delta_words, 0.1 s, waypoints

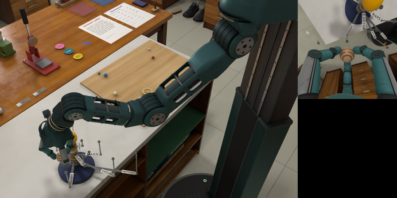R -271 898 669, 0 100 0, 100 0 0, 32, tips 0 -25 152, 21 12 152, -21 12 152. Base. Camera 1167, 1 69 73, 100 -2 0

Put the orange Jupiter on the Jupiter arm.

R down 12 tipaway 0 close 15t500507497i493494497m508494496
